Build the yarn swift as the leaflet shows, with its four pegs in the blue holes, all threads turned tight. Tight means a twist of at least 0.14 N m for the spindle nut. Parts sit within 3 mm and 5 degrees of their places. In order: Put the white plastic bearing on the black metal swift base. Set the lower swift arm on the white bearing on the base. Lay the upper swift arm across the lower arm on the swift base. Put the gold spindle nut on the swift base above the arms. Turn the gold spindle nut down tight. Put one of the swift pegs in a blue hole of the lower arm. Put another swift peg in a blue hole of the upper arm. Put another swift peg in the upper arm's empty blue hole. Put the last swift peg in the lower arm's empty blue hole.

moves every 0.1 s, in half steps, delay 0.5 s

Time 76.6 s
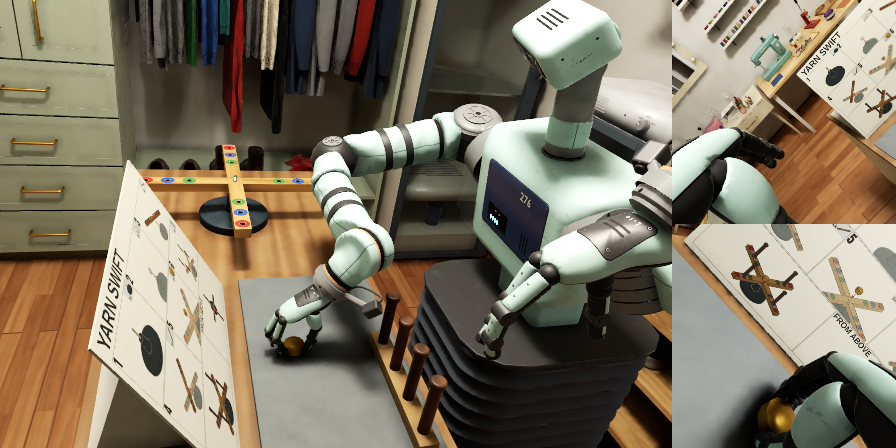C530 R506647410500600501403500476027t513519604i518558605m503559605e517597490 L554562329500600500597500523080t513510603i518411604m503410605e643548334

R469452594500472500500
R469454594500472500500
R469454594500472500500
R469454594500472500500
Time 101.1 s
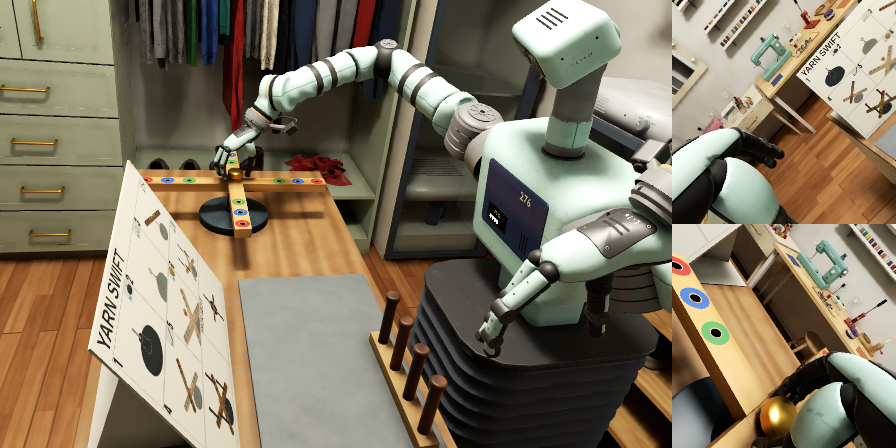C530 R465625518501600502423502437038t513514604i518565605m503565605e543565567 L554562330500600500597500523080t513510603i518411604m503410605e643548334

R504496500502570500500t501520495i499488497m500494498
R502496500502596500500t502525492i499485495m500492497
R502496500500600500500t503526491i499483495m500491497
R500496498500598502500t503527489i499481494m500490496
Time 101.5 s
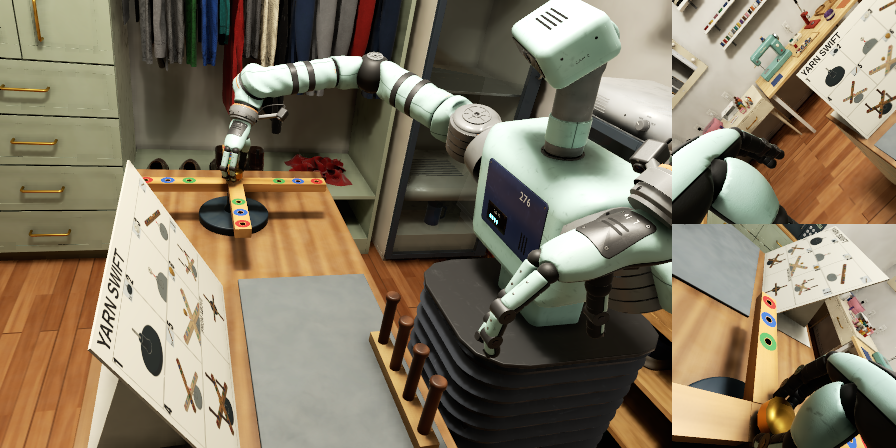C530 R464625518500600500478500402030t513518604i518560605m504560605e536572563 L553562330500600500597500523080t513510603i518411604m503410605e643548334

R500496498500598502500t503530488i499478493m501486496
R500496500498600500500t503529489i499480493m501487496
R498494502500604500500t502524492i499483495m501489497
R498496502502608502500t502519494i499488496m501492497
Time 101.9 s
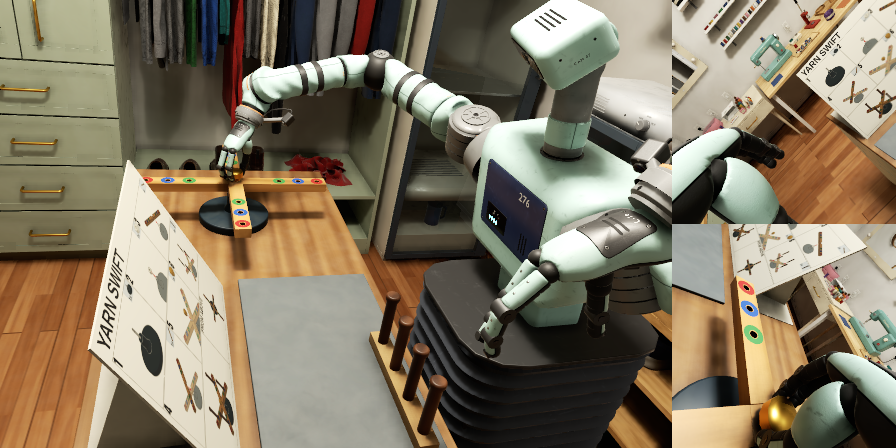C530 R465625518501600501432502427025t513521604i518559605m503559605e544567568 L554561330500600500597500524080t513510603i518411604m503410605e643548334

R500496502500610502500t501514497i499491498m501494499e447484443
R500496504500608500500t501510498i499494499m500496499
R500496504502608500500t500507498i500495499m500497499
R502496504502608500500t500506499i500497499e447476411
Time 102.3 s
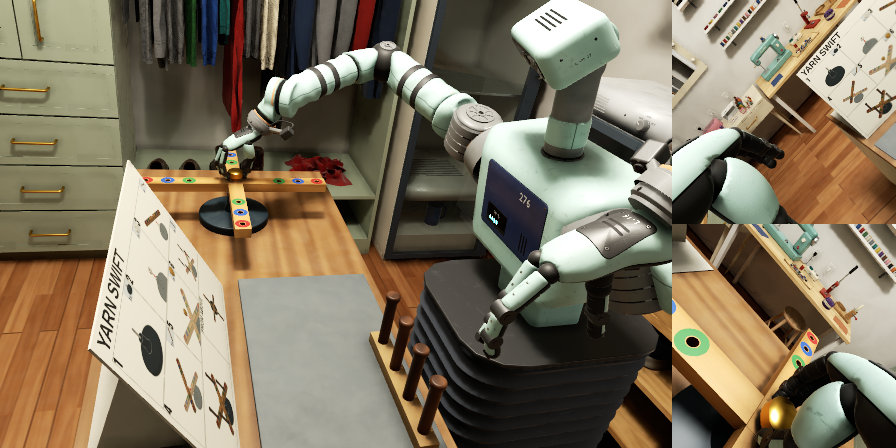C530 R464625517501600500400501494024t513521604i518557605m503558605e541563566 L554562330500600500597500523080t513510603i518411604m503410605e643548334

R502496504500600500500t500505499i500498499m500498499
R502496502500592500500e463480412
R504496502502562500500t500503500i500499500m500499500e476480429
R502494502502524500500t501500500i500500501m500500501
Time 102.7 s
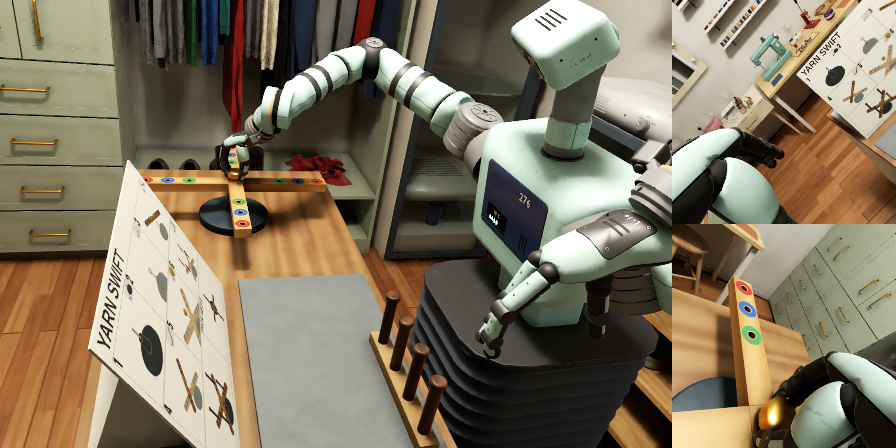C530 R464625518501600500428501570026t513519605i518558605m503558606e530560552 L554562330500600500597500523080t513510603i518411604m503410605e643548334

R502496502500504500500t500499500i500501500m500501500
R504496502t500498500i500501500m500502500
Ri500502499m500502499
Rt500496500i500504500m500504500
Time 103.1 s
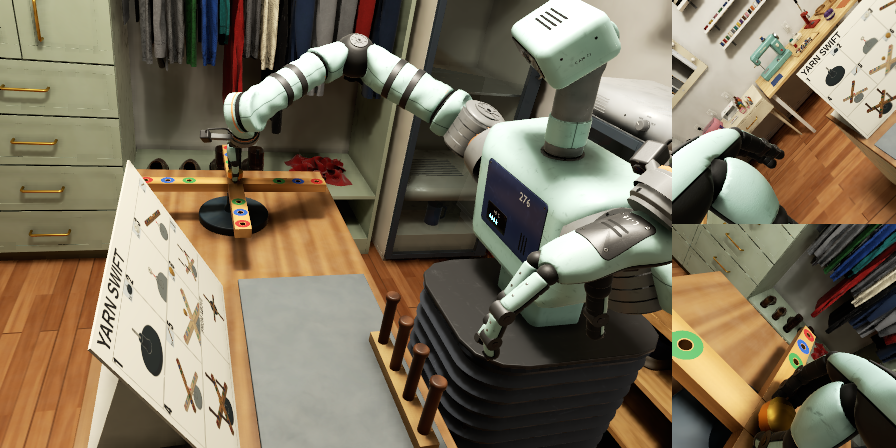C530 R464625518501600500493500600027t513519605i518558605m503559605e522555535 L554562330500600500597500523080t513510603i518411604m503410605e644548334

Ri500505500m500504500
hold
Rt500499500i499502500
R502498502500490500500
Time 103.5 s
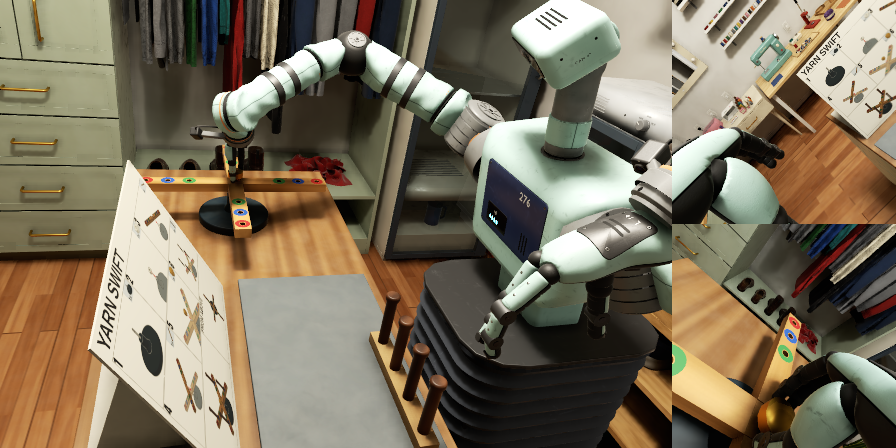C530 R464625518501600500498500600030t513517605i518560605m503560606e522554534 L554562330500600500597500523080t513510603i518411604m503410605e644548334

R502498502500450500500
R502498502498410500500
R504498502498394500500
R504496500498392500500
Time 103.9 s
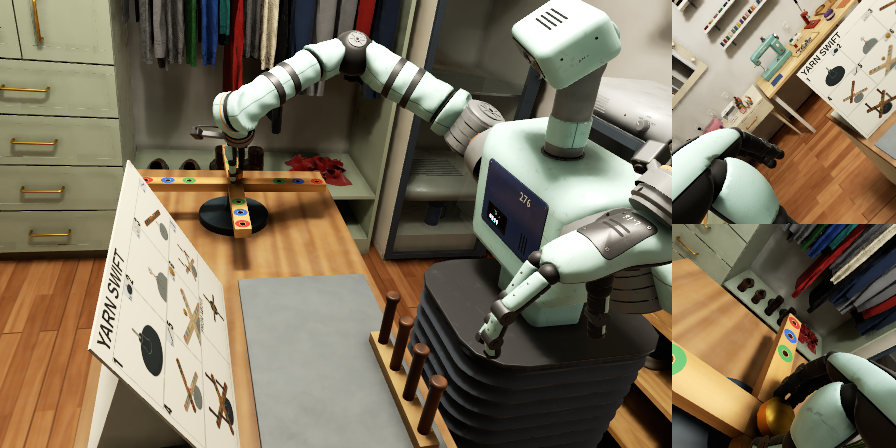C530 R464625518501600500498500600038t513514605i518564605m503564606e522554534 L554562330500600500597500523080t513510603i518411604m503410605e643548334

R502496500498392500500
R502498500498392502500
R504498500498390502500
R504498502500392500500e544508544
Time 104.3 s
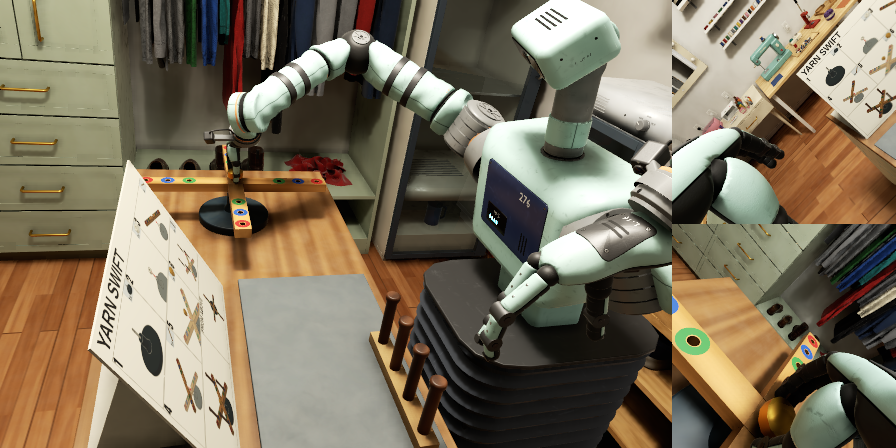C530 R464625518501600500453500588038t513513605i518565605m503564606e528556548 L554562329500600500597500523080t513510603i518411604m503410605e644548334

R504496502498398500500
R502496502498404500500
R500496502498406500500
R500496502498404500500t500502500m500499500
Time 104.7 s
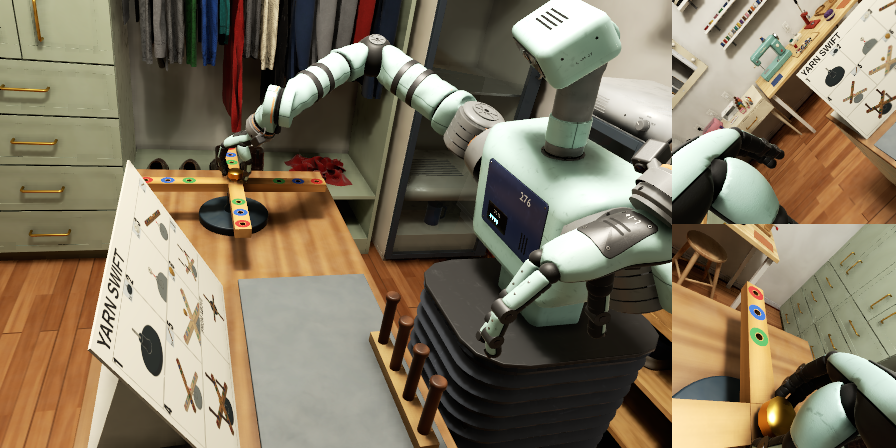C530 R464625517501600500403501524038t513513605i517565605m503564606e540561564 L554562330500600500597500523080t513510603i518411604m503410605e643548334

R502498502498398500500t500506500i500495500m500494500
R502498502498394500500
R502496500496422500500t500506500m500495500e460546472
R502496498498466500500t500501499i501500500m500499499
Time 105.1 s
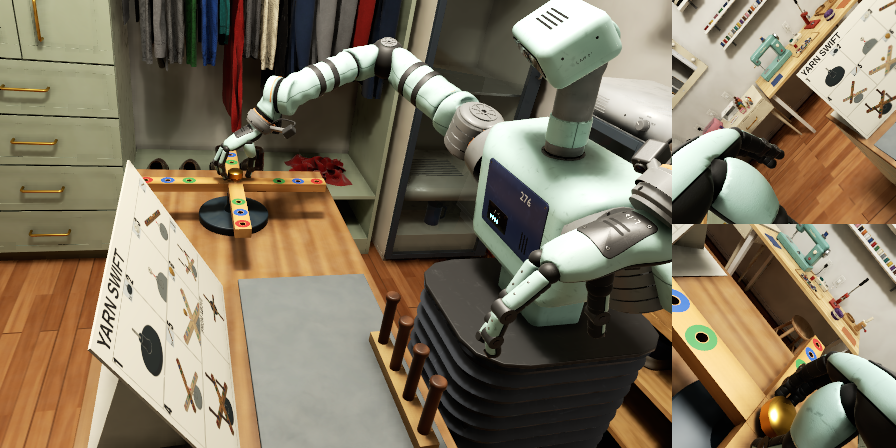C530 R465625518501600502414502450038t513513605i517565605m503564606e544563568 L554562330500600500597500523080t513510603i518411604m503410605e643548334

R504496500500520500500t500512497i500494499m501496498
R504496500502572500500t502524492i500486496m501492497
R504496500502598500500t503534486i499479493m501489496
R504496498500602502500t505536483i499476491m500487495
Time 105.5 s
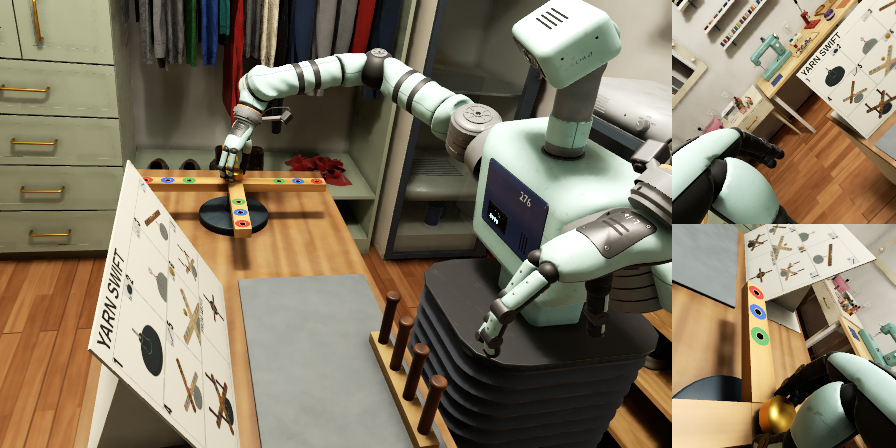C530 R465625518500600501471501404030t513518605i517561605m503560606e536572563 L554562330500600500597500523080t513510603i518411604m503410605e643548334

R502496498500600502500t506534485m500486495
R502494496500598500500t506530488i498479493m500487496
R500494496500600502500t507524491i497483495m501491497
R500494498500604502500t506518495i498488497m501494499
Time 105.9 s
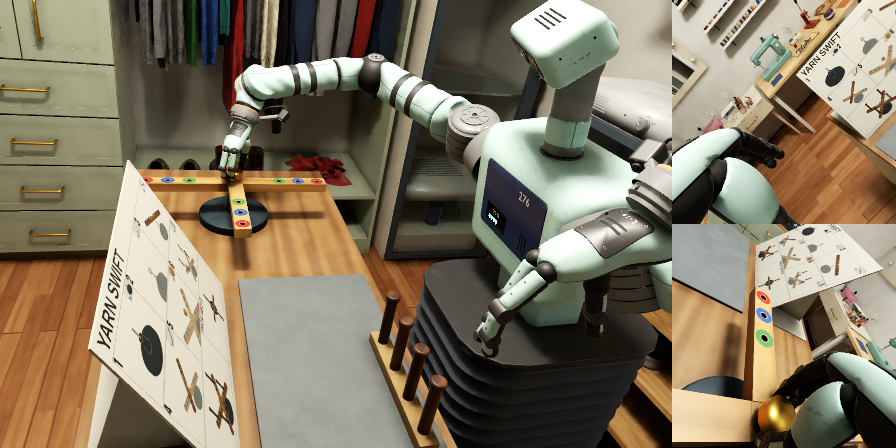C530 R465625518501600501446502416025t512521604i518559605m504559605e542568567 L554561330500600500597500523080t513510603i518411604m503410605e644548334

R500494498500608502500t505513497i499492498m501496499e454488454
R498496498502610502500t503509498i500494498m501497499
R498496500502610502500t503506499i499496499m500498499
R498496500502608500500t503505499i499497500m500499500e441480417
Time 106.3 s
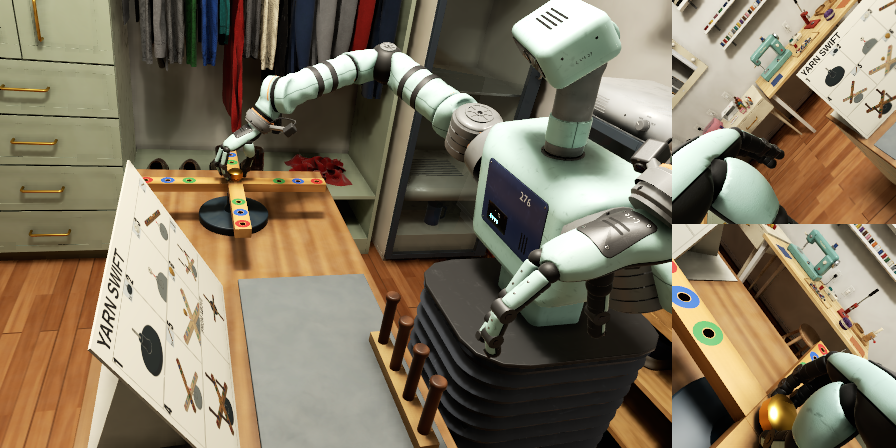C530 R465625518502600501403502476024t510522604i519559605m503558605e543564567 L554562330500600500597500523080t513510603i518411604m503410605e643548334

R498496500502606500500t503508499i499496500m500498500
R500494502502600502500t503514496i500492498m501496499
R500496502502592500500t503516496i500490498e463476408
R500496502502560500500t501507499i500496499m500498499
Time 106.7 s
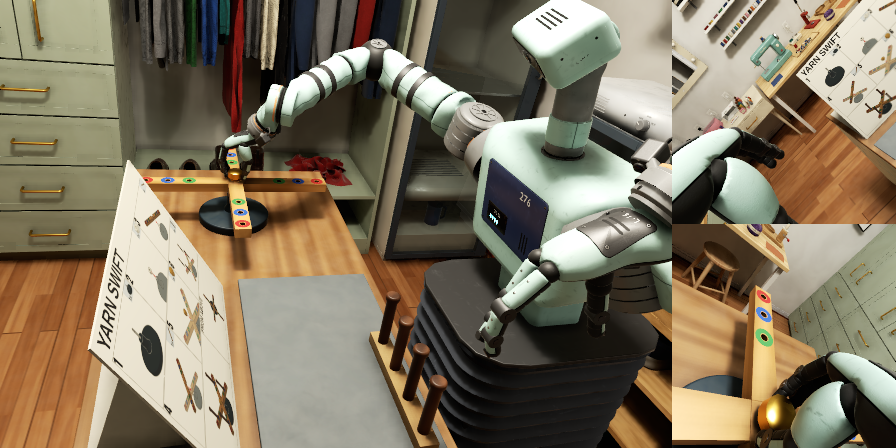C530 R464625518501600499416501555026t513520604i518559605m503558605e533562556 L554562330500600500597500523080t513510603i518411604m503410605e643548334

Rt500499500i499501500m500501500
Rt500498500i499502500m500501500e495496486
Rt501497500i500502500m500502500
Rt501497500i500502500m500502500
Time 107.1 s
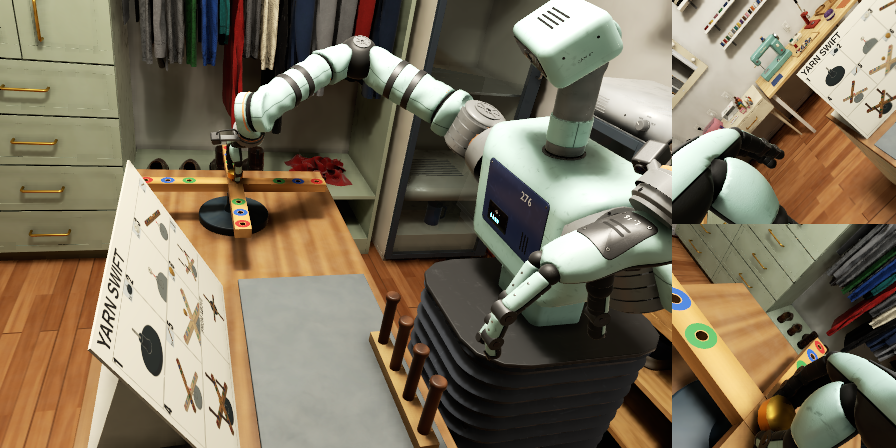C530 R464625518501600499479501598026t513520604i518559605m503558605e523557538 L554562330500600500597500523080t513510603i518411604m503410605e643548334

Rt501495500i500504500m500504500
Ri500503500m500504500
Rt500498500
R502496502500484500500
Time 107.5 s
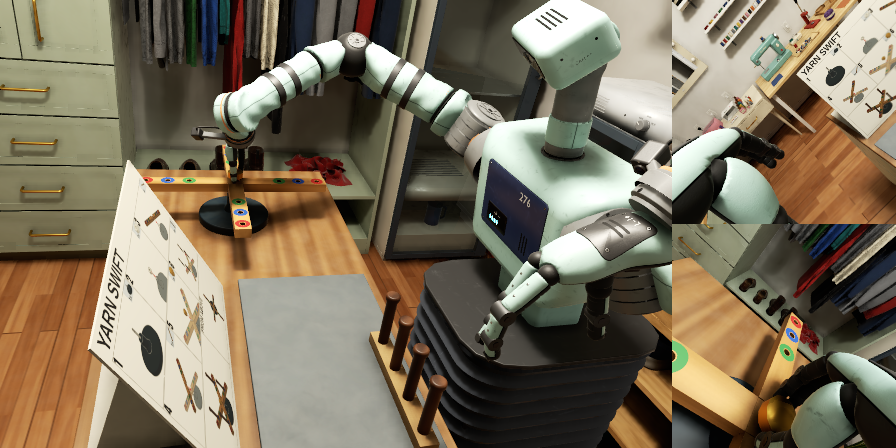C530 R464625518500600500497500600029t512518604i517561605m503560605e522555534 L554562330500600500597500523080t513510603i518411604m503410605e643548334

R502496502500442500500
R502498502500406500500
R504498502498394500500
R504498500498392500500
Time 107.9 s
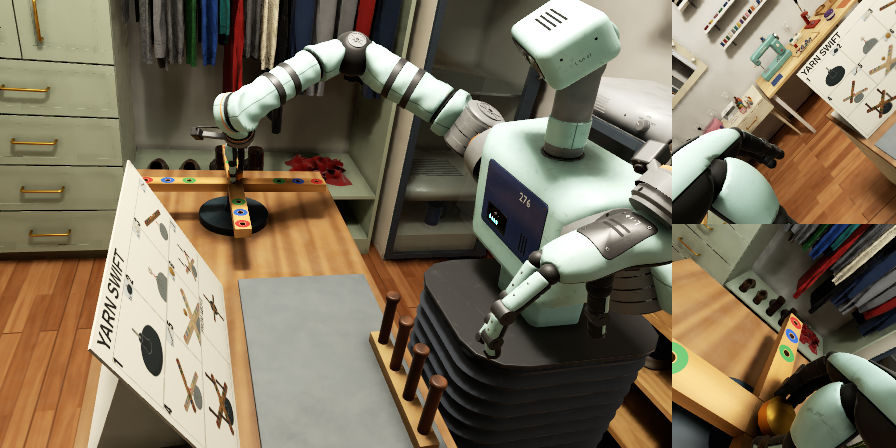C530 R464625518500600500497500600037t513514604i517564605m503564605e522555534 L554562330500600500597500523080t513510603i518411604m503410605e643548334

R502498500498392500500
R502498500498392500500
R504496500498392500500e551508553
R504498502498394500500
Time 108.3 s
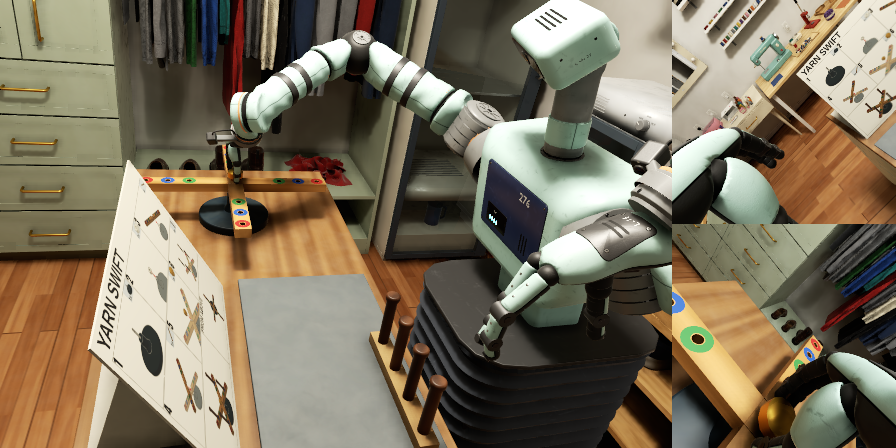C530 R464625518501600500449500586038t513514604i517564605m503564605e529557549 L554562330500600500597500523080t513510603i518411604m503410605e643548334

R504498502498398500500
R502496502498404500500
R500496502498404500500
R500498502498404500500t500502500i500498500m500498500
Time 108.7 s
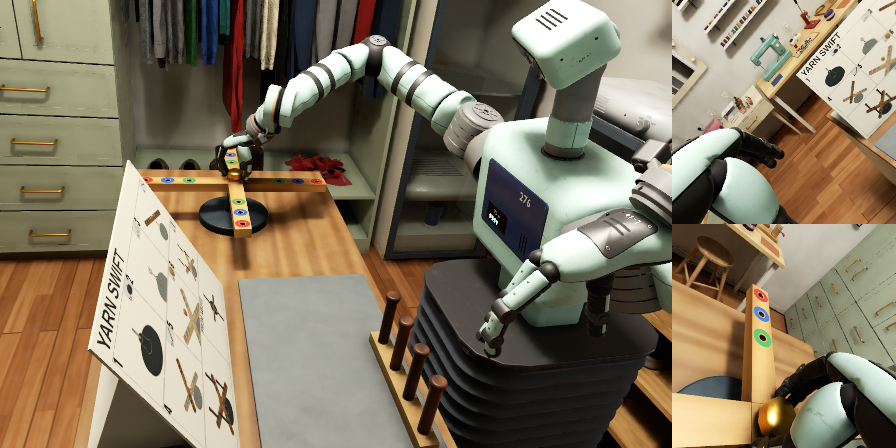C530 R464625517502600501402501520038t513514604i517564605m503564605e540561564 L554562330500600500597500523080t513510603i518411604m503410605e643548334

R502498502496398500500t500506500i500495500m500495500
R502496502496396500500
R502496500498430502500t500505500i500495500m500495500e463542474
Ri500498500m500499500
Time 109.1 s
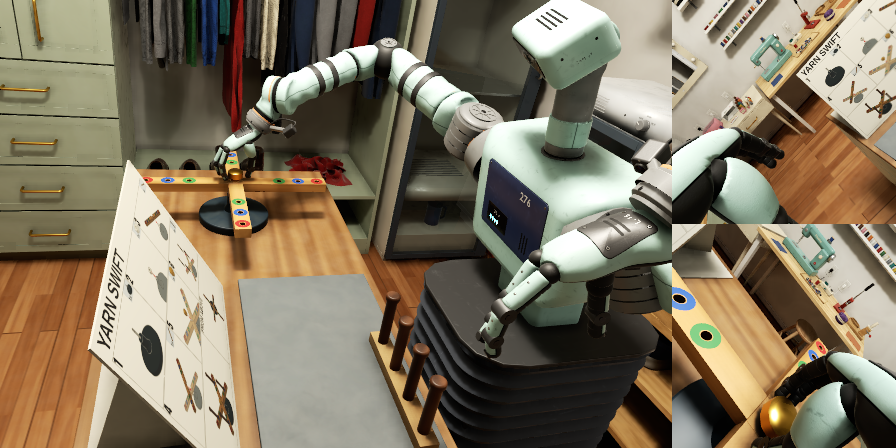C530 R465625518501600502416502446038t513514604i517564605m503564605e544564567 L554562330500600500597500523080t513510603i518411604m503410605e643548334

R504496500500532500500t501516496i500490497m500496498
R502496500500582500500t503531488i500481493m501491496
R502498500502600500500t504535485i499478492m501489496
R502496500500600500500t503531487i499480493
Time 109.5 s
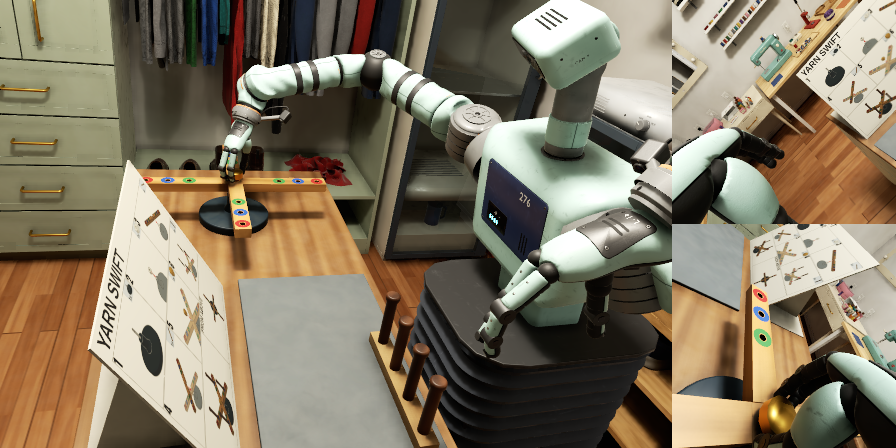C530 R465625518500600500474500403030t513518605i517561605m503560605e536572563 L554562330500600500597500523080t513510603i518411604m503410605e643548334

R500496498500598500500i498479493m500488496
R500496498500598500500t503527489i499481494
R500496500500600502500t502520494i498487497m500492498
R498496502500604502500t502513497i499491498m501495499
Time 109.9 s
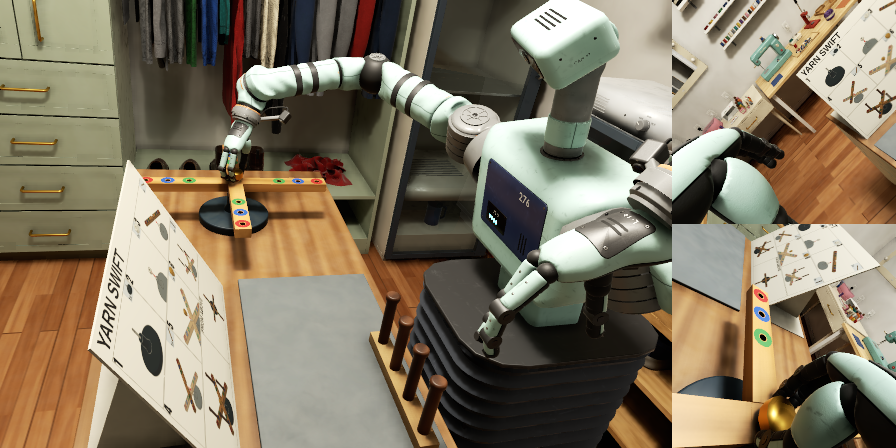C530 R465625518500600501443501418024t513521604i519558605m503559605e542568568 L554562330500600500597500523080t513510603i518411604m503410605e643548334

R498496502500608502500t501509498i498494499m501496500
R498496502502610500500t501507499i499495499m501497500e443484437
R500496502502610498500t501505499i499497499m500498499
R500496504502608498500t501504499i500498499m500498499e441480415
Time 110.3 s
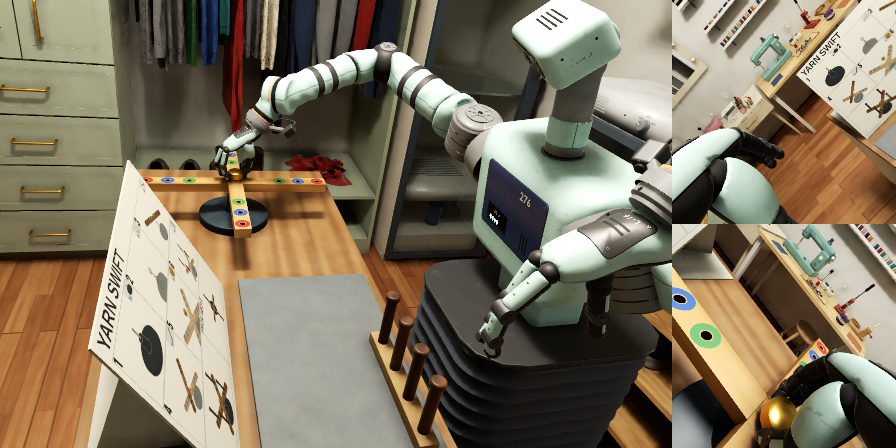C530 R465625517501600500402501480023t513522604i519558605m503559605e543564567 L554562330500600500597500523080t513510603i518411604m503410605e643548334

R502496504504606498500t501504499m500499499
R502496504504598500500t501508498i500496499m500498499
R502496502502586500500e467476414
R504496502502552500500t500503500i500499500m500499500
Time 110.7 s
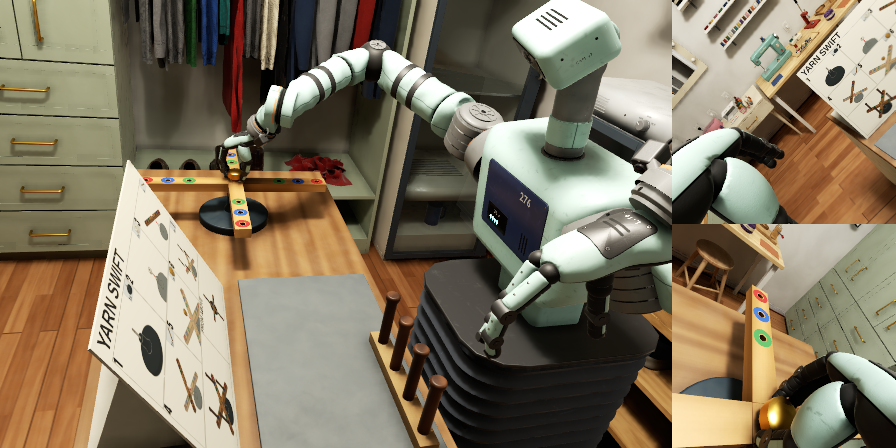C530 R464625517500600499419501558026t513520605i518558605m503559606e532561555 L554562330500600500597500523080t513510603i518411604m503410605e643548334

R502494502t500499500i500501500m500501500
Rt500498500i500501500m500501500
Rt500497500i500502500m500502500
Rt500497500i500503500m500503500
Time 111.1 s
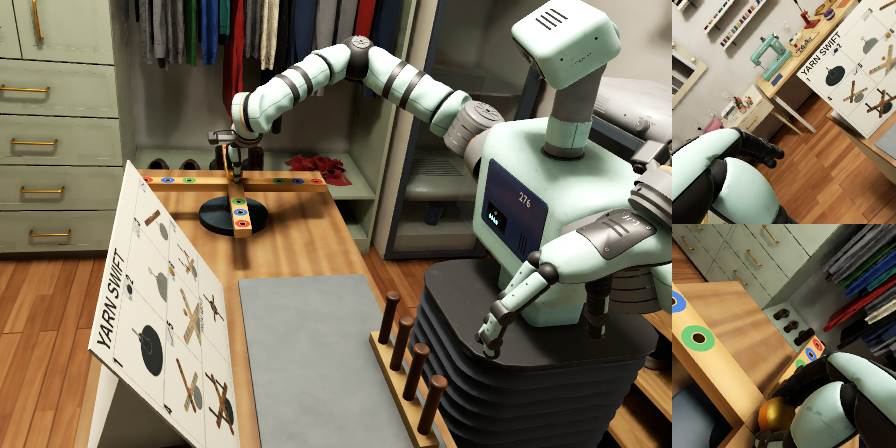C530 R464626518500600499482501598026t513519604i518558605m503559605e523556537 L554562330500600500597500523080t513510603i518411604m503410605e643548334

Rt500496500i500504500m500504500
hold
Rt500498500
R502498502498476500500i499501500
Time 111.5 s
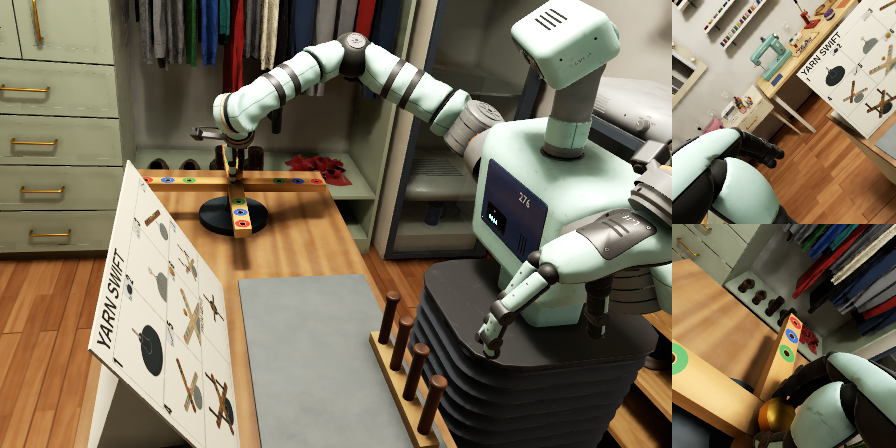C530 R464625518500600500497500600030t513517604i518560605m503560605e522556535 L554562330500600500597500523080t513510603i518411604m503410605e644548334

R502498502498434500500
R504496502500406500500
R504496502500398500500t500501500e540510576
R504498500498396500500
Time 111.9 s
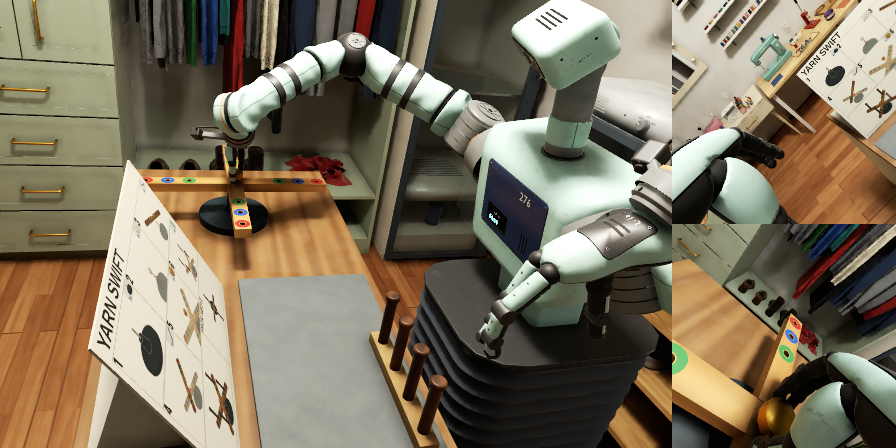C530 R464625518500600500497500600037t513514604i518563605m503564605e522556535 L554562330500600500597500523080t513510603i518411604m503410605e643548334

R504498498498396500500
R502498500500398500500
R502498502500398500500
R504498502498398500500
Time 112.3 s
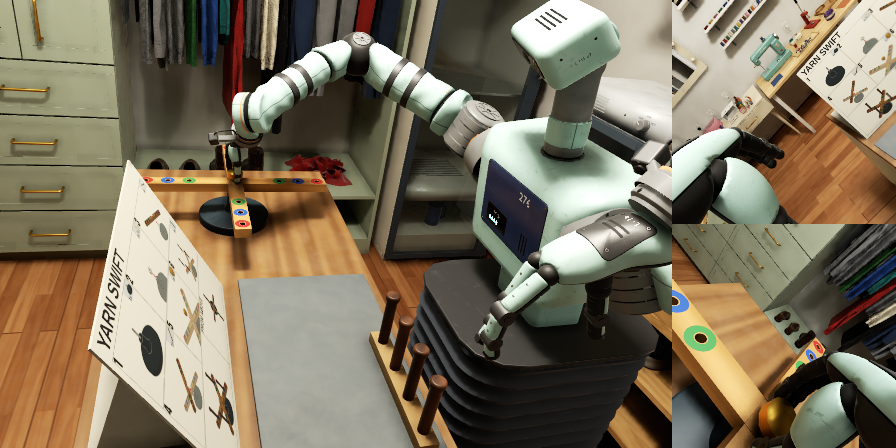C530 R464625518501600500447500585038t513513604i517564605m503564605e529557549 L554562330500600500597500523080t513510603i518411604m503410605e644548334

R504498502496402500500
R504496502498406500500
R502496502498406500500
R500496502498406498500t500503500i500497500m501497500
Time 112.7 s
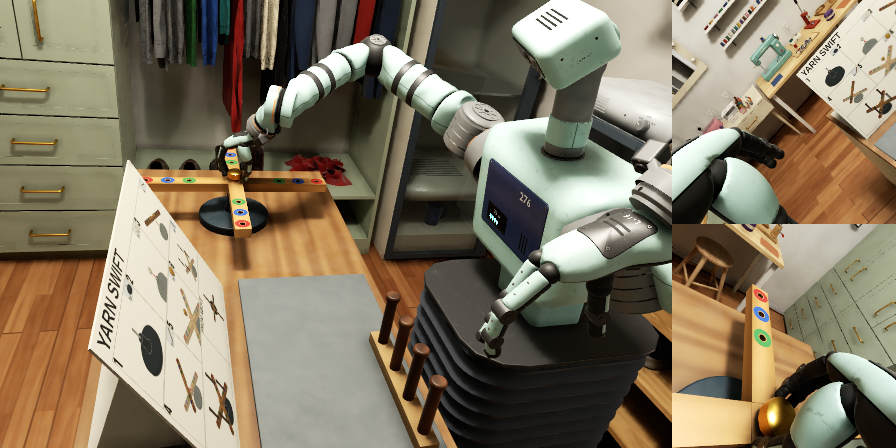C530 R464625517501600501402501521037t513514604i517564605m503564605e540561564 L554562330500600500597500523080t513510603i518411604m503410605e643548334

R500496500498402500500t500505500i500496500m501495500
R502498500496408500500i500496500
R502498500498446500500t500505500i500496500m500496500
R502496500500492500500t500508498i500495499m500498499
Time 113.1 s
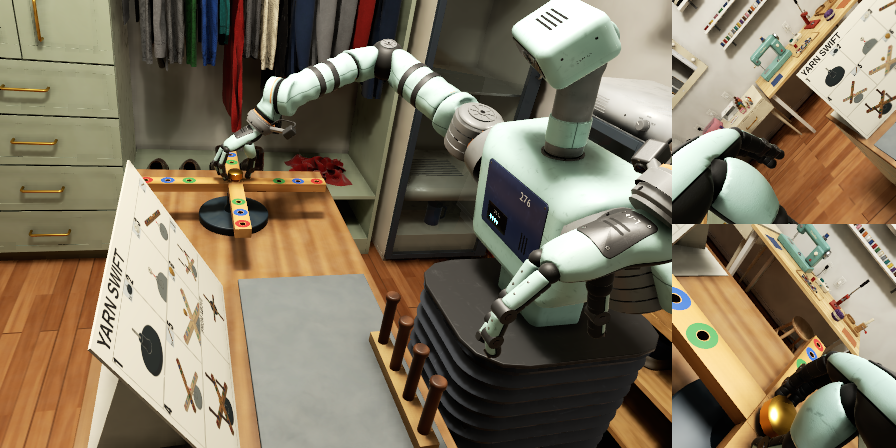C530 R465625518500600502414501449037t513514604i517564605m503564605e544564568 L554562330500600500597500523080t513510603i518411604m503410605e643548334

R504496500500546500500t502523493i500487497m500494498
R504498500502586500500t502529490i500483495m500492497
R502496500500596502500t503529489i499482494m500491497
R502496498500596502500t505531486i499479492m500489496
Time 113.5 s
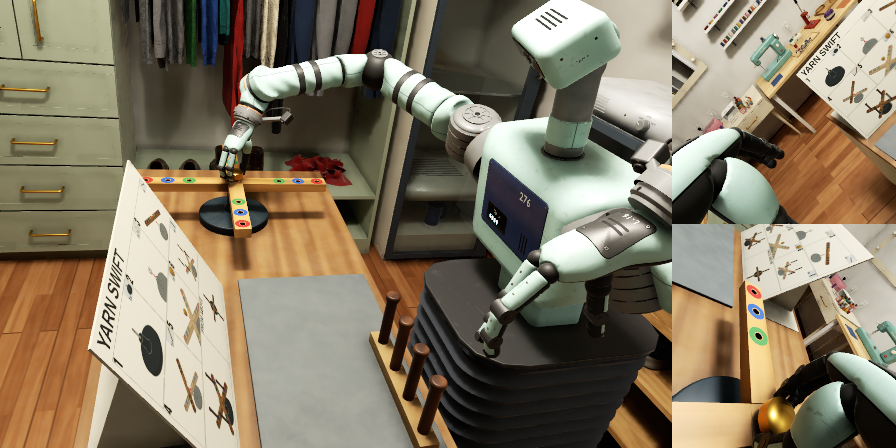C530 R465625518500600500465500406030t513518605i517560605m504560605e538571564 L553562330500600500597500523080t513510603i518411604m503410605e643548334

R502496496500596500500
R500496498500598500500t505527490i499482494m501491497
R498494498500600502500t505521493i498486496m501493498
R498494498500602502500t505517495i498489497m501496499e458488458
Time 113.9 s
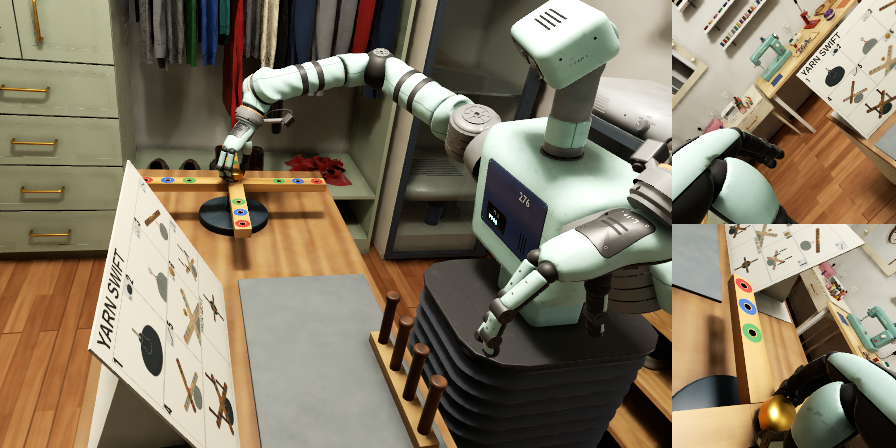C530 R465625518501600501431502428025t512521604i518559605m503559605e544566568 L554561330500600500597500523080t513510603i518411604m503410605e643548334

R498496500502604502500t504513496i499492498m500497499
R498496500502606500500t503509498i499494499m500499500
R498494500502604500500t502508498i500495499e444480421
R498496502502604500500t502512497i499493498m500498499
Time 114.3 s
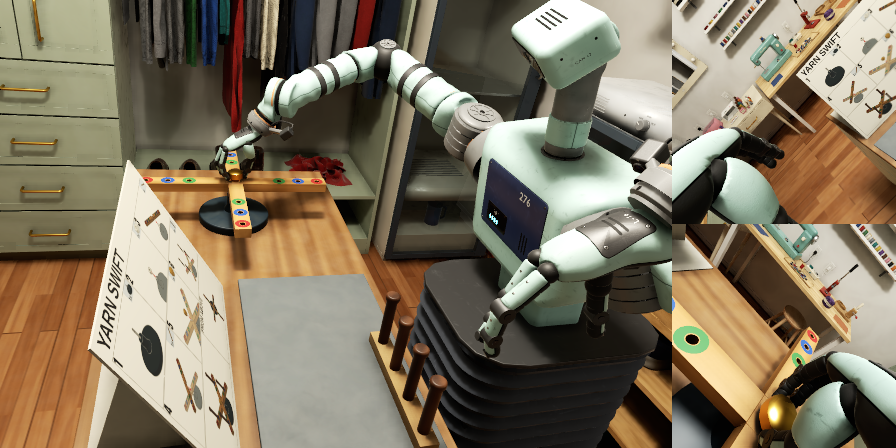C530 R465626518501600500400501494024t511522604i519559605m503558604e542562565 L554562330500600500597500523080t513510603i518411604m503410605e643548334

R500496504502604500500t503520494i500488497m501495498
R500496504502602498500t504522493i499487496m501494498
R500494502502568498500t502509498i500495499m500498500e472490431
R500494502502526500500t500499500i500501500m500501500
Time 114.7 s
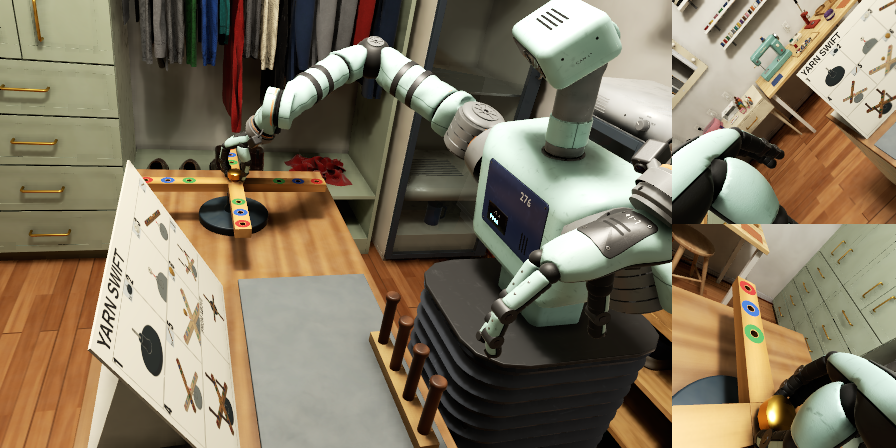C530 R464626518501600499426501567026t513520604i517559605m503559605e530559552 L554562330500600500597500523080t513510603i518411604m503410605e643548334

Rt500498500i500502500m500502500
Rt501498500i500502500m500502500
Rt501498500i500503500m500503500
Rt501497500i500503500m500503500
